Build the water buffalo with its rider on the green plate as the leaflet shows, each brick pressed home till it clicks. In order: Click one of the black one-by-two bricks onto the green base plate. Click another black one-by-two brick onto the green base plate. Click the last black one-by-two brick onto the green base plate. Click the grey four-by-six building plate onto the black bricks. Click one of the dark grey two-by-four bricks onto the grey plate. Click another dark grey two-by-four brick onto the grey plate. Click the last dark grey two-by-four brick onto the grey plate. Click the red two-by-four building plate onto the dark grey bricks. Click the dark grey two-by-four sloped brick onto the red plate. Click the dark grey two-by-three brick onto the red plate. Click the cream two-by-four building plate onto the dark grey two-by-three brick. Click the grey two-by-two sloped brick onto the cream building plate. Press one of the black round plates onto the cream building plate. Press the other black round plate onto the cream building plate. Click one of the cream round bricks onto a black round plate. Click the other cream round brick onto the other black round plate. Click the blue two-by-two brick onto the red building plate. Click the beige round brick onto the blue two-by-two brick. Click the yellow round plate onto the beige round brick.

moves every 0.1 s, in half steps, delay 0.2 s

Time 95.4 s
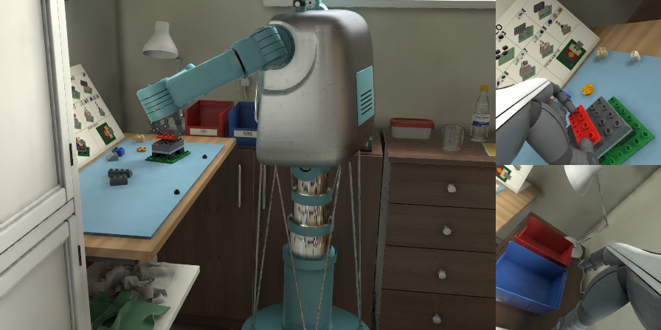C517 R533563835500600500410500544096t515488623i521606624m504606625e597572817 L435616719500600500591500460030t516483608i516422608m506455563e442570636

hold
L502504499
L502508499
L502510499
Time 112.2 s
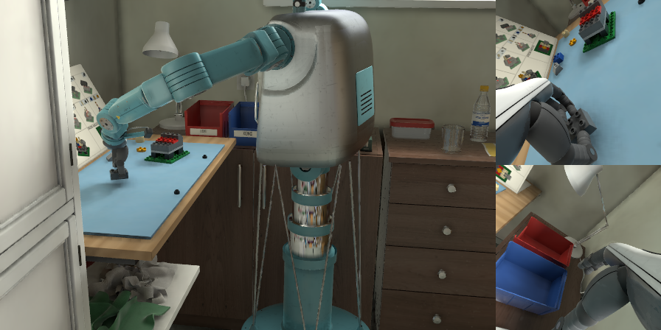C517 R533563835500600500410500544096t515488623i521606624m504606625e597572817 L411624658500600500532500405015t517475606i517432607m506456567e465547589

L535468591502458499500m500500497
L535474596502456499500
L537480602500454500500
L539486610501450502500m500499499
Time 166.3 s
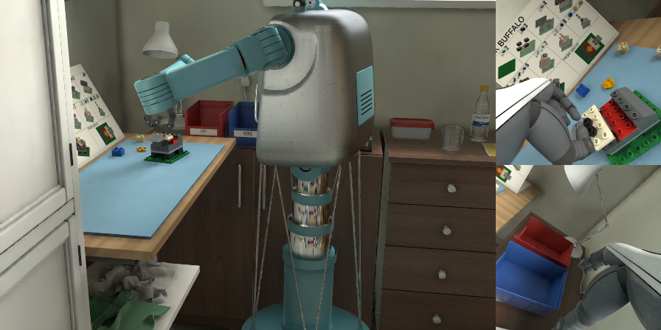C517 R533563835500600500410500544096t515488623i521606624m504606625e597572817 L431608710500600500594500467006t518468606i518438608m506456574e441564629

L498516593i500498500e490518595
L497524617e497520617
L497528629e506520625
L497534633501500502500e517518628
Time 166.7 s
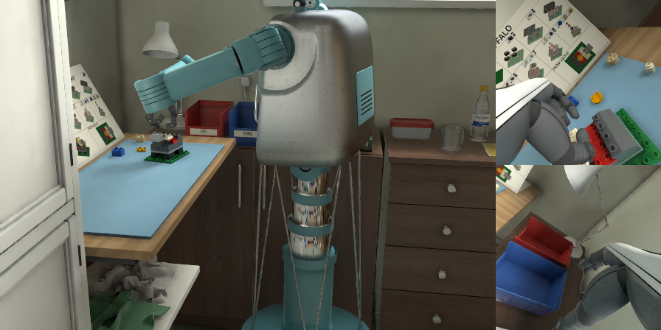C517 R533563835500600500410500544096t515488623i521606624m504606625e597571817 L431611728500600499594499467011t517471606i518435608m506456574e439567647

L498538630e527514624
L499544618e535512610
L498548597e539512591
L499544564
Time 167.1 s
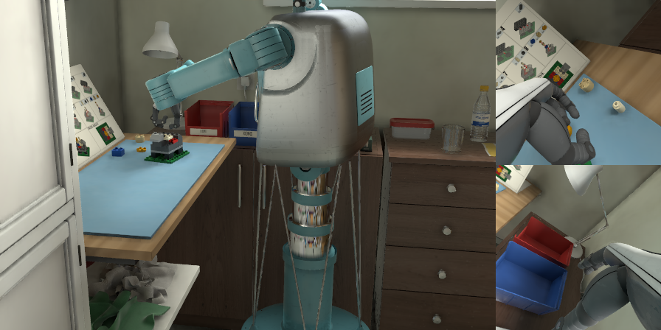C517 R533563835500600500410500544096t515488623i521606624m504606625e597571817 L430619754500600499594499467011t517471606i518435608m506456574e444570673

L499534533
L498524513
L499514505
L500506500
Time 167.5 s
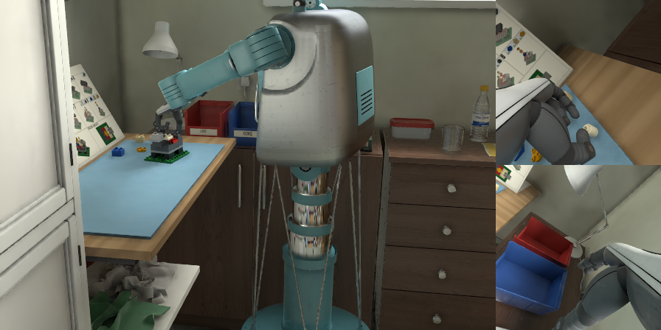C517 R533563835500600500410500544096t515488623i521606624m504606625e597571816 L430627764500600499594500467011t517471606i518435608m506456574e450572682

hold
hold
hold
L503506498
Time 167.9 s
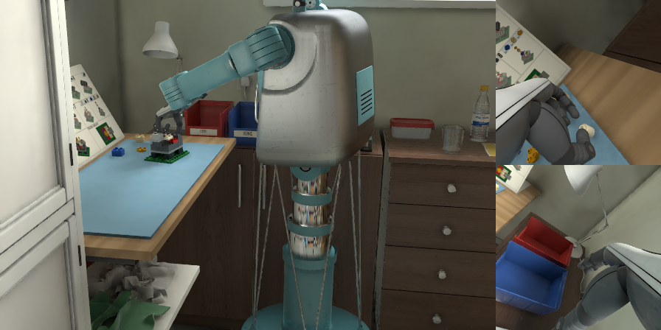C517 R533563835500600500410500544096t515488623i521606624m504606625e597571816 L430627764500600500594500467011t517471606i518435608m506456574e450572682

L506510494
L504510495
L502510499t501497500i500503500
L500512500t500495500i500505500
L500514500i500505500
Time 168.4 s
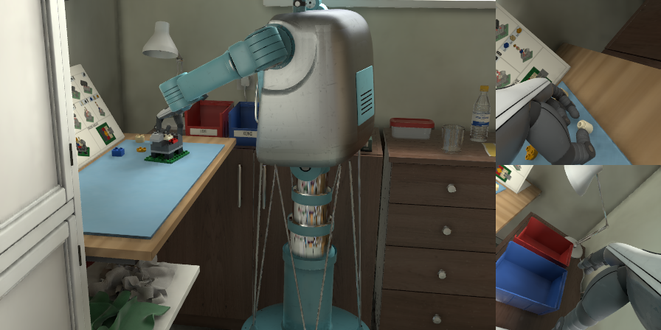C517 R533563835500600500410500544096t515488623i521606624m504606625e597571816 L431629763500600500594500467011t517471606i518435608m506456574e450573681

L500510500t500497500i500505500
L500506500t500501500i500505500
Lt500502499i500502499
Lt501499498i501503497m500500498
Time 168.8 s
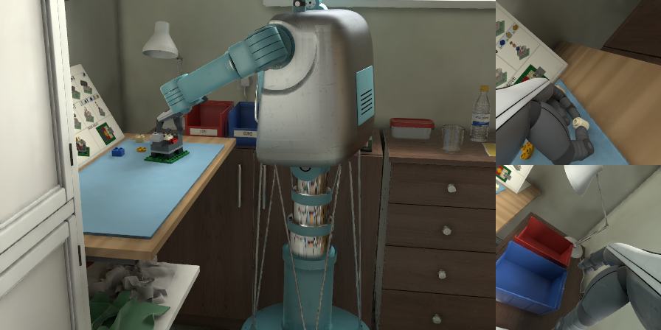C517 R533563835500600500410500544096t515488623i521606624m504606625e597571816 L431631763500600500594500467004t517467606i518439608m506456574e451574681

L500502500500498500500t501495498i501504497m500500497
Lt501495498
Lt500495499i500505499m500500497
L500498500i501505498m500500497
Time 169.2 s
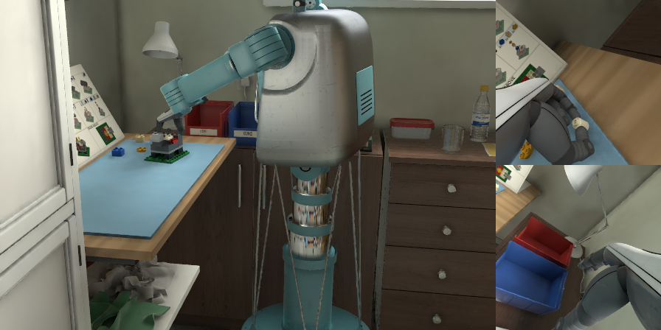C517 R533563835500600500410500544096t515488623i521606624m504606625e597571816 L431632763500600500595500468004t518467605i519441607m506456572e451574681

L500486500m500500497
L500468496m500500497
L503442470
L507424439m500500497e459472441
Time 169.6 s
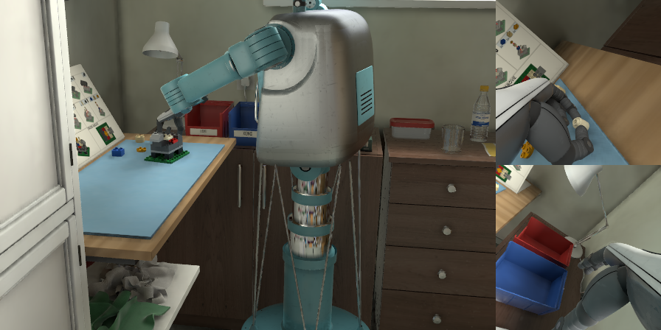C517 R533563835500600500410500544096t515488623i521606624m504606625e597571816 L431630763500600500595500468003t518467606i519441608m506456568e450573681

L510422405500502500500e453470412
L514432381499506498500m501500497e458476390
L517448367499506498500e469482376
L519462362499504498500e482482370
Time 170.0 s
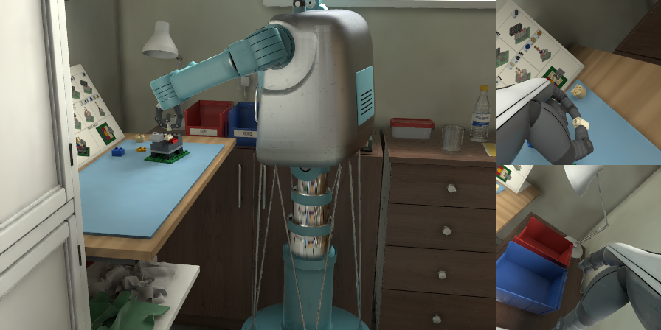C517 R533563835500600500410500544096t515488623i521606624m504606625e597572816 L433615748499600501594501466003t518467606i519441608m506456565e441568664

L517478367497504499500m500499498
L515490383497504499500
L510502417498504497500
L506510449
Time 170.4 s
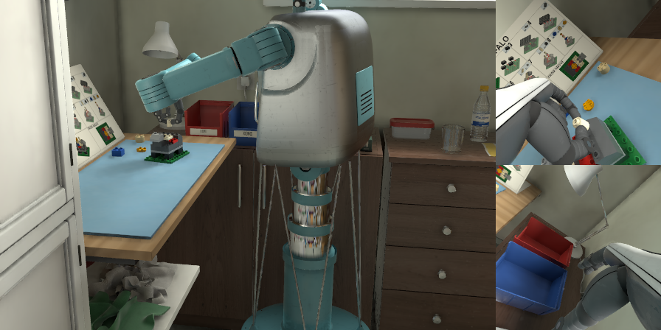C517 R533563835500600500410500544096t515488623i521606624m504606625e597572817 L436608721499600501593501463003t518467606i519441608m507455563e440565637

L503512475
L503510489
L501506497498500501500
hold
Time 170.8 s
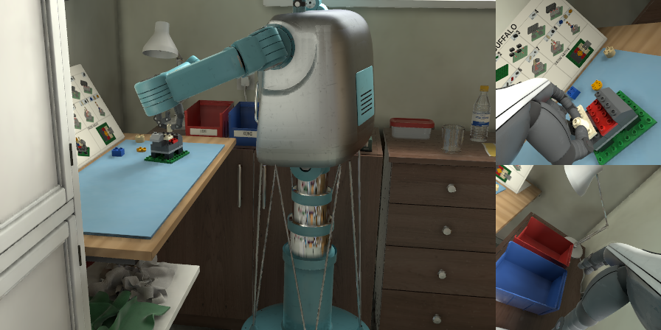C517 R533563835500600500410500544096t515488623i521606624m504606625e597572817 L437609711500600501592500462004t518467606i519441608m507455562e441565630

hold
hold
L499504498500502500500
L497508499
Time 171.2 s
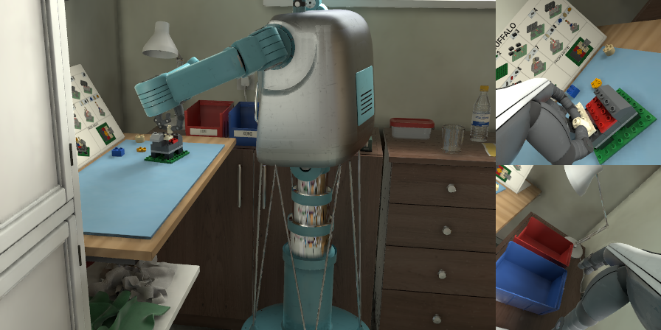C517 R533563835500600500410500544096t515488623i521606624m504606625e597572817 L438610711500600500592500462004t518467606i519441608m507455562e441565630

L500510500
L500510500
L502514499
L502516496
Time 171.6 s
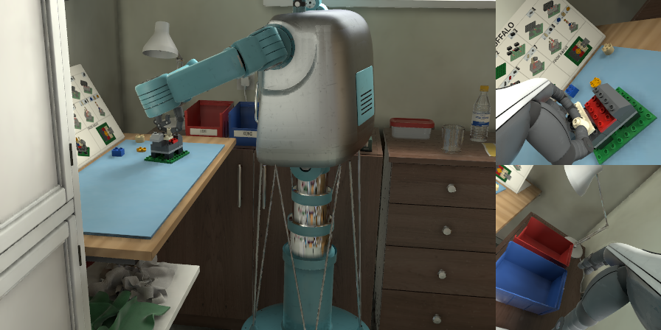C517 R533563835500600500410500544096t515488623i521606624m504606625e597572817 L437611711500600500592500461004t518467606i519441608m507455562e442566629

L502514496
L502510499
hold
hold
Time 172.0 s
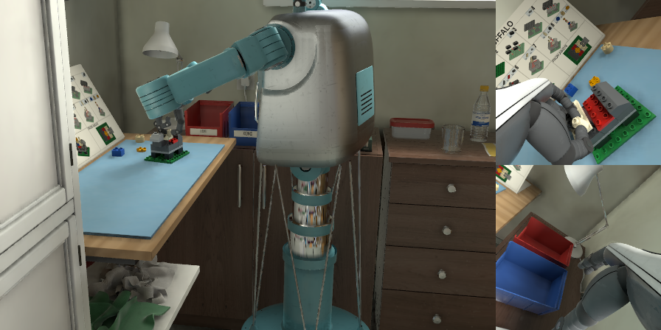C517 R533563835500600500410500544096t515488623i521606624m504606625e597572817 L437613711499600500592501461004t518466606i519440607m507455562e442567629

L500504500t500497499i500504499
L500500500t500499500i500502500
L498496501t500501500i500499500
L498492501t500502500
L500484500t500502499i500498499
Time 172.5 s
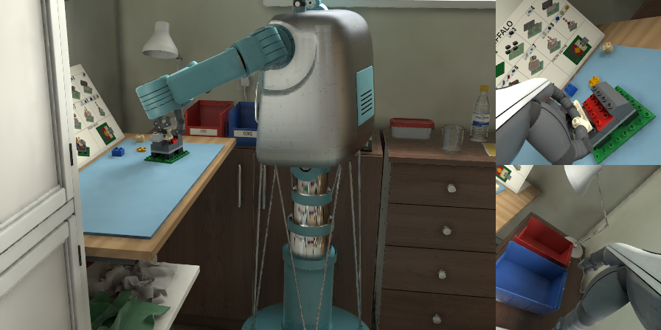C517 R533563835500600500410500544096t515488623i521606624m504606625e597572817 L437612711500600500592500461004t518467606i518440608m507455562e442567629

L497472495t500503500i500498500
L476464461500492500500t500502500i500498500e502468461
L451462424500484500500i500497500m500501505e512454424
L437470398502480499500t500501500i499498500m500502507
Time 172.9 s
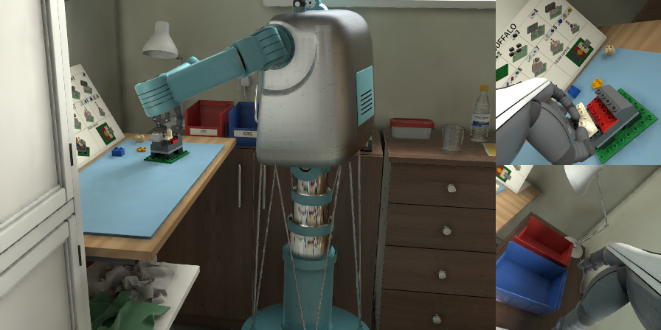C517 R533563836500600500410500544096t515488623i521606624m504606625e597571817 L435607708500600500593500463009t518470606i518438607m507455562e442563626

L432480389502480499500i499498500m500501509
L430488386500478500500t500501501
L430494386498478501500m500500505
L430502386499478498500
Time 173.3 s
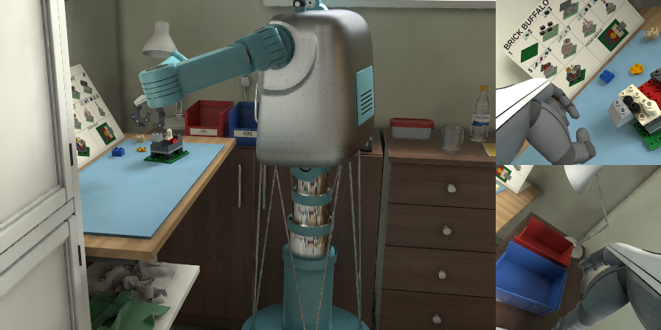C517 R533563835500600500410500544096t515488623i521606624m504606625e597572817 L421602685500600501597500477010t518471606i518435607m507457571e450554605

L429506384500478500500
L429508384500478500500
L430510386498478501500
L428514387498478501500
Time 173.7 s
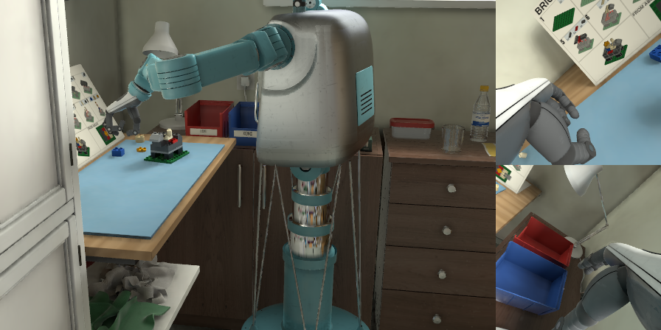C517 R533563835500600500410500544096t515488623i521606624m504606625e597572817 L407603661501600501600499493010t518471607i518435607m507457574e461547592

L430518386500478500500
L430520386500478500500
L430524386499478503500
L431526387499478503500
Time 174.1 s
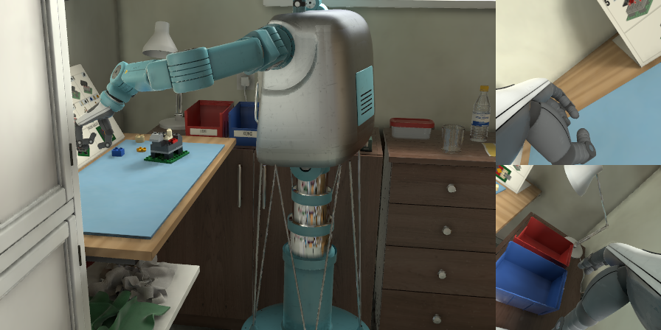C517 R533563835500600500410500544096t515488623i521606624m504606625e597572817 L392607637501600501600499509010t518471607i518435607m507457574e467543587

L432532389498478501500
L432538392500478500500
L434546395500480500500e471520525
L443552406498482501500
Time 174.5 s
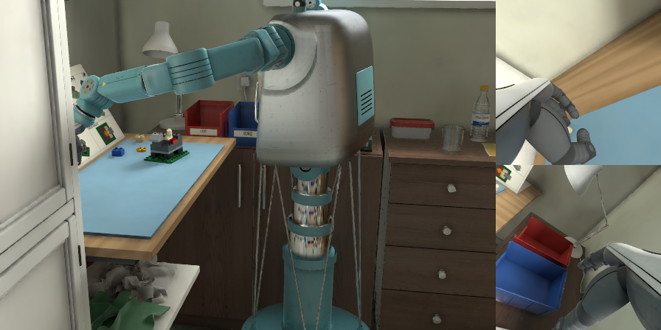C517 R533563835500600500410500544096t515488623i521606624m504606625e597572817 L377613613501600501597499524010t518471607i518435607m507457574e465546589

L451554424498486504500
L471552452498490501500
L484538477
L492524495
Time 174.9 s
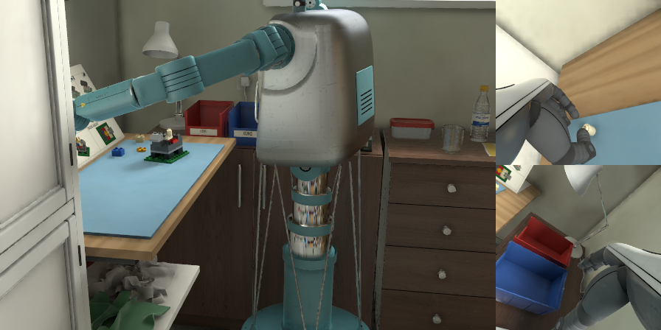C517 R533563835500600500410500544096t515488623i521606624m504606625e597571816 L367624597500600501594499535010t518471607i518435607m507457574e458551596

L497514499
hold
L500502500
hold
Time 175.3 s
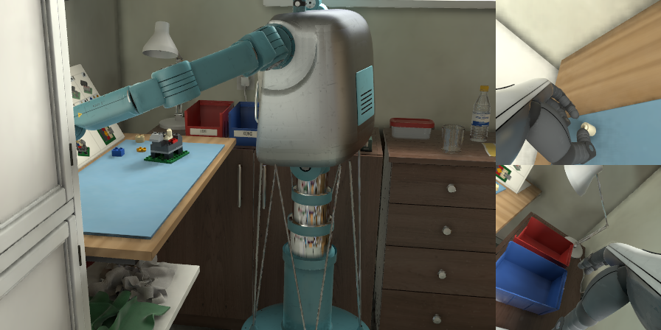C517 R533563835500600500410500544096t515488623i521606624m504606625e597571816 L366627596500600500594500535010t518471607i518435607m507457574e457553597

hold
L503508501500498500500
L505516501t500497500i500502501
L504520502t500495500i501504501
L501518502i501505500
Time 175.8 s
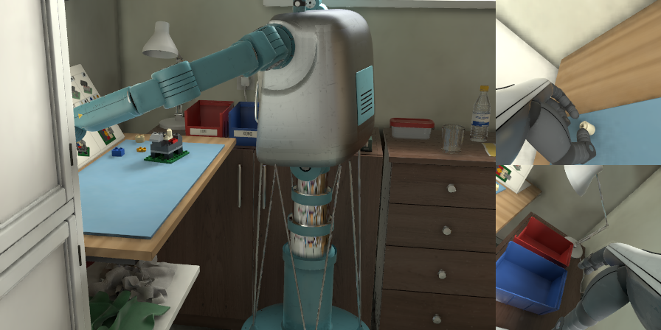C517 R533563835500600500410500544096t515488623i521606624m504606625e597571816 L366629596500600500593500536010t518471607i518435608m507457574e457554597

L500512500t500497500i501506500
Li500503500
L500502500t500501499i500501499
Lt500499498i500503498m500500498
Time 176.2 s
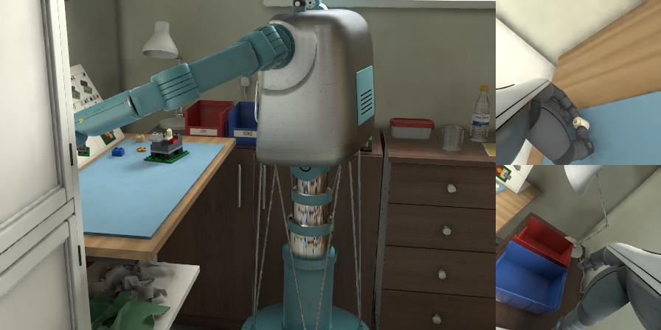C517 R533563835500600500410500544096t515488623i521606624m504606625e597571816 L367631596500600500593500536004t518467607i518440609m507457574e457555598

Lt501497497i501505497m500500497
Li501504498m500500497
L500498500t500495498i501506498m500500497
L500486500m500500497
L502468503t500496499m500500497
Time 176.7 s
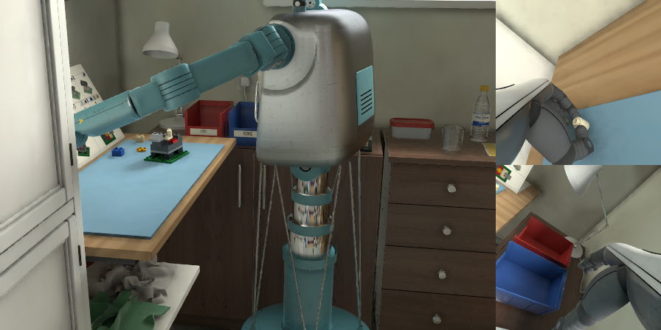C517 R533563835500600500410500544096t515488623i521606624m504606625e597571816 L367631596500600500593500536003t518467605i519440607m507457571e457555598

L514446527m500500497
L527428552500502500500
L539426579500504500500m500500497
L549434599500506500500
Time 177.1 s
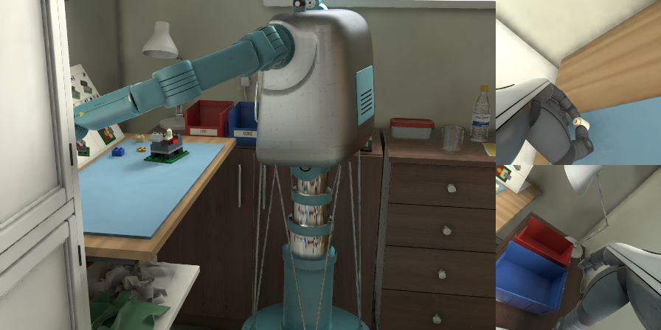C517 R533563835500600500410500544096t515488623i521606624m504606625e597571816 L369623600500600500593500536003t518467606i518441608m507457567e460550593

L554448612500508500500
L558456617502508499500m500499498
L560466618501506497500
L560472621501506497500
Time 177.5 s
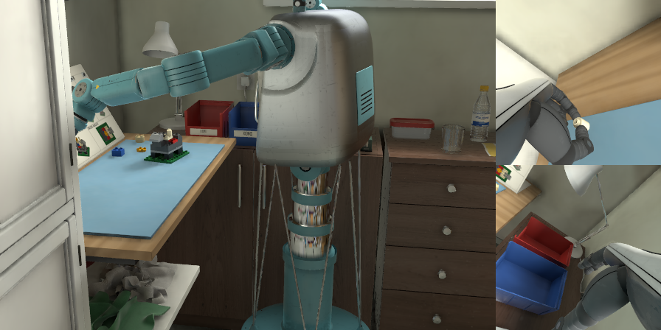C517 R533563835500600500410500544096t515488623i521606624m504606625e597571816 L379610620499600500595501531003t518467606i518441608m507457565e464545590

L561478622502508499500
L559482623502508499500e467514530
L561486622499508498500e456516543
L561488622499508498500
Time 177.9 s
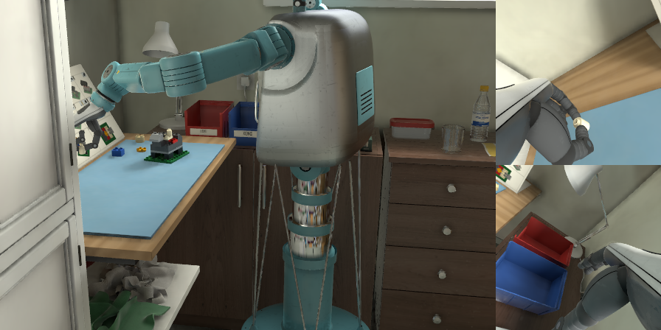C517 R533563835500600500410500544096t515488623i521606624m504606625e597571817 L392605645499600500596501526003t518467606i518441608m507456563e459548594

L561492622499508498500
L560496621502506499500
L560500621502506499500e448532588
L561502622500508500500e450528599
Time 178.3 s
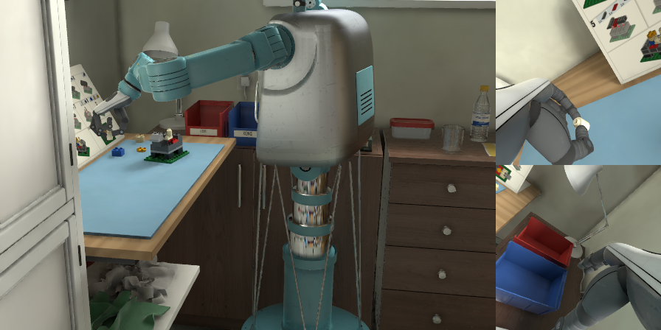C517 R533563835500600500410500544096t515488623i521606624m504606625e597571816 L405602671500600500598501521003t518467606i518441608m507456563e448554608

L561506622499508498500e456530612
L559512619499508498500e468532616
L554518608500508500500e480530609
L548522595e490526595
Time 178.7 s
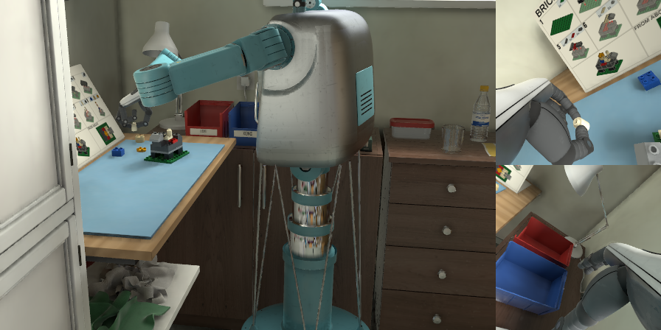C517 R533563835500600500410500544096t515488623i521606624m504606625e597571817 L417603696500600500599500516003t518467606i518441608m507456563e439560630

L533524566502504499500
L518520538
L508516516
L503510505
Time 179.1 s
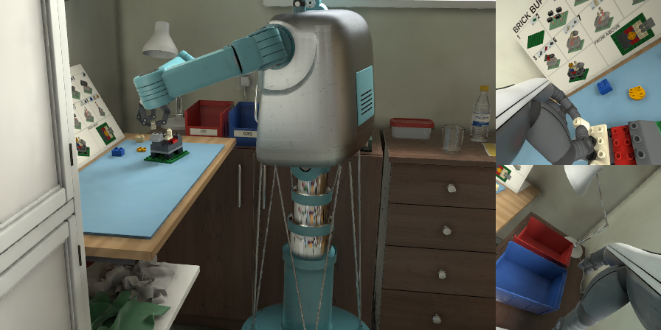C517 R533563836500600500410500544096t515488623i521606624m504606625e597571817 L426607714500600500599500513003t518467606i518441608m507456563e439565645

L501506502
hold
hold
hold
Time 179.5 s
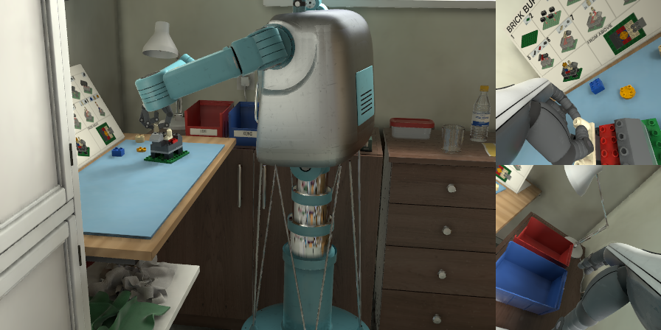C517 R533563835500600500410500544096t515488623i521606624m504606625e597571816 L427609715500600500599500512003t518467606i518441608m507456563e439566646

L499504498498502501500
L496508498499502503500
L496508498
L499508498
L502514499
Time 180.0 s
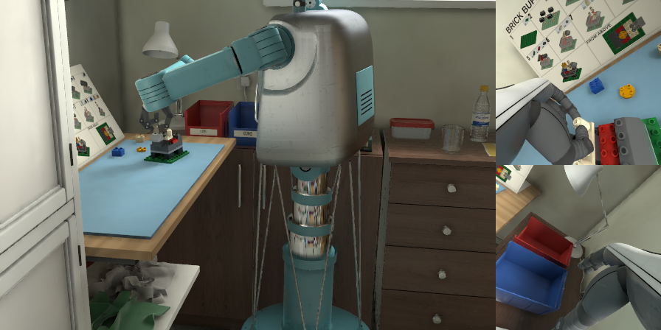C517 R533563835500600500410500544096t515488623i521606624m504606625e597572816 L426611715499600500599501511003t518467606i518441608m507456563e439566645

L504518500
hold
hold
hold
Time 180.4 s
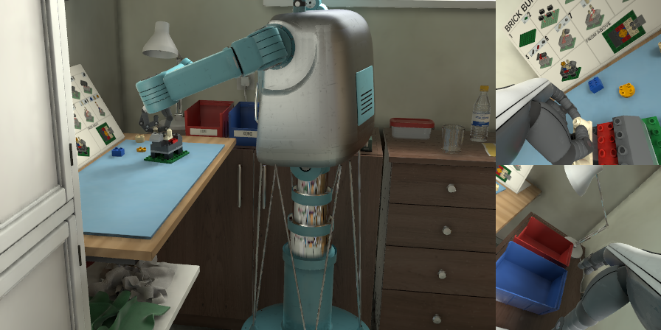C517 R533563835500600500410500544096t515488623i521606624m504606625e597571816 L426612715498600501599501512003t518467606i518441608m507456563e439567645

L500504500t500498500i501503499
L500500500t500500501i500501500
L500496500t500501500i500499500
L500492500t500502500i499498500
L500482500t500503500i500498500
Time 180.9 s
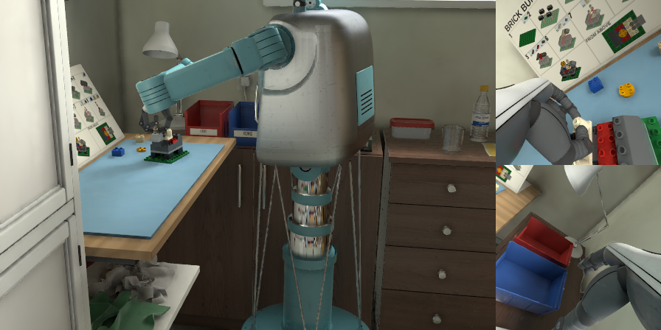C517 R533563835500600500410500544096t515488623i521606624m504606625e597572816 L426612715499600500599501512004t518467606i518440608m507456563e439567645

L492470502499502498500t500503500i500497500
L454468517499512498500t500502500m500500501
L410476529500522500500i500497500m500501505e488464500
L382504537500528500500t499503500i499496500m500501507e490474504
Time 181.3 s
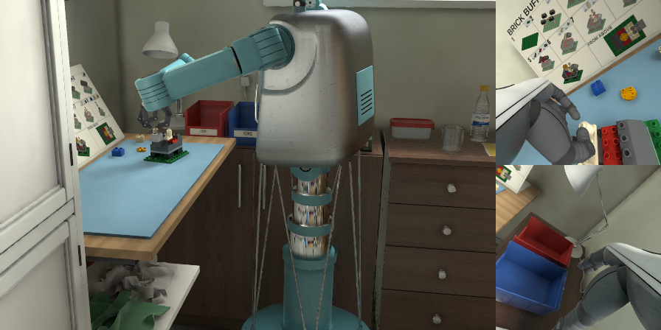C517 R533563835500600500410500544096t515488623i521606624m504606625e597571817 L423607716500600500600500508009t518471606i518437608m507456563e438564646

L377536540500530500500m500501507e497492514
L396566533501526502500m499500506
L423580524501520502500
L456572513501512502500
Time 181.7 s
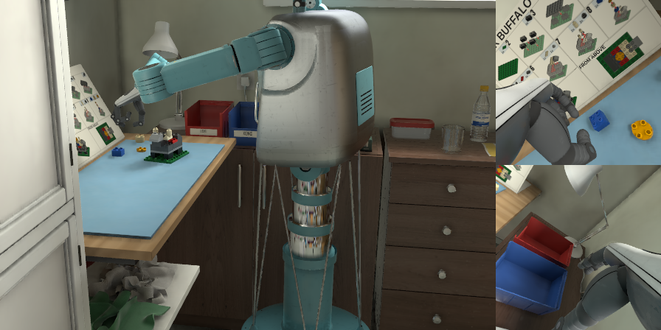C517 R533563835500600500410500544096t515488623i521606624m504606625e597571817 L399613724500600499599500489013t517473606i517433608m507457571e437561649

L481550507m500499501
L495530503
L500516500501502502500m500500501
hold
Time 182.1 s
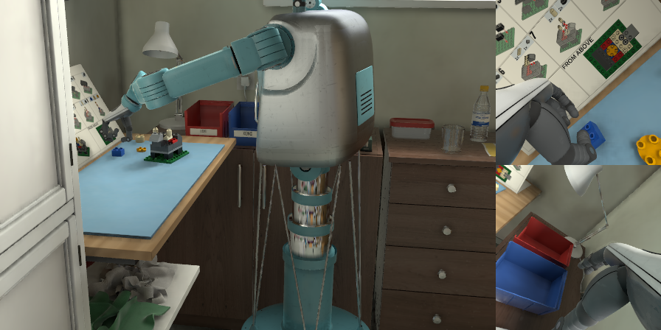C517 R533563835500600500410500544096t515488623i521606624m504606625e597571817 L393624726500600499599500484014t517473606i517433608m506456574e439566652

hold
hold
L503506498502500499500
L508510498
L506512499
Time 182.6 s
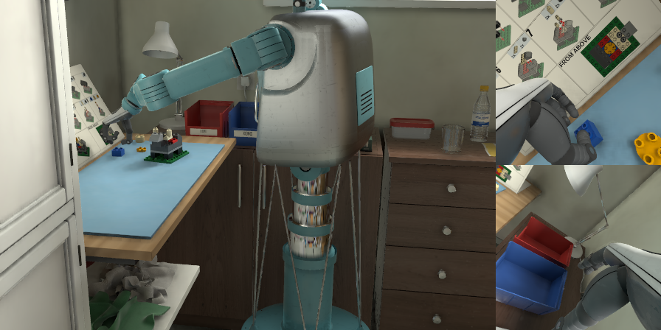C517 R533563835500600500410500544096t515488623i521606624m504606625e597571817 L393625726499600500598501483014t517473606i517433608m506457574e439567651

L502510499
L500512500
L500514500t500497500i500503499
L500512500t501495500i501506499
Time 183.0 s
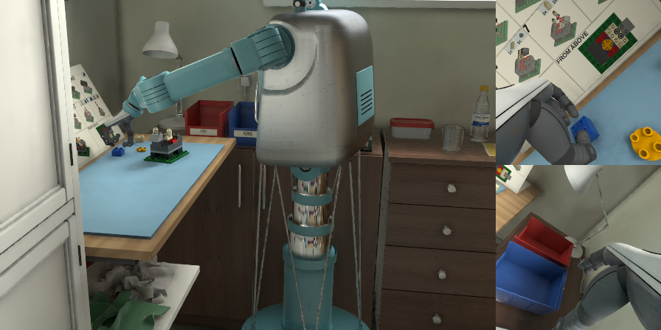C517 R533563835500600500410500544096t515488623i521606624m504606625e597572817 L394627725500600500598500483014t517473606i517433608m506457574e440568651

L500506500i501505500
Lt500500499i500501500
Lt500497498i500503498m500500498
Lm500500497
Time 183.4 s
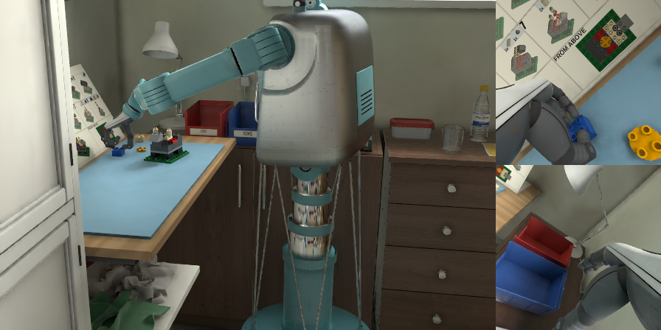C517 R533563835500600500410500544096t515488623i521606624m504606625e597571817 L394628725500600500598500483012t517472607i517434608m506457574e440568651

Lm500500497
Lm500500497
Li500503500m500500497
Lm500500497
Lm500500497
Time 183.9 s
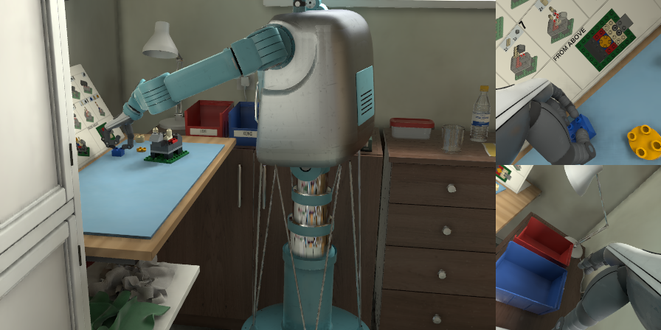C517 R533563835500600500410500544096t515488623i521606624m504606625e597572817 L394629725500600500598500483010t517471605i518435607m506457570e440568651

Lm500500497
hold
hold
L500490500
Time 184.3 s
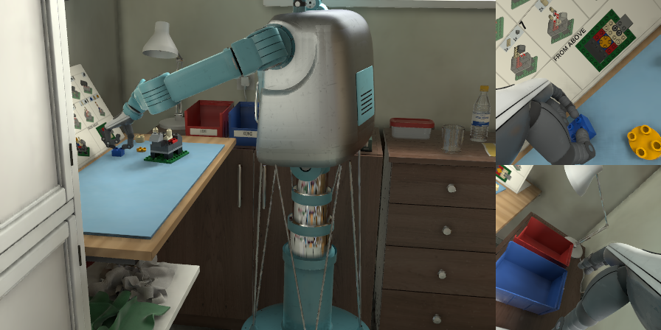C517 R533563835500600500410500544096t515488623i521606624m504606625e597572817 L394629725500600500598500483010t517471606i518435607m506457566e440568651

L503472501e492482495
L518444498500502500500t501497499i501504498m500499499e488472484
L537424496500506500500e489468474
L560414494500510500500e490466469
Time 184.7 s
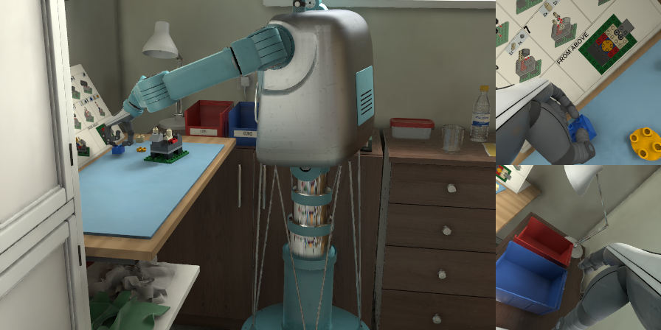C517 R533563835500600500410500544096t515488623i521606624m504606625e597572817 L396623725500600500598500482010t517471606i517435608m506457566e438565649

L577412492499514498500t500496499i501505499m500499498
L593422490499516498500
L601430490499516498500
L609446490499518498500
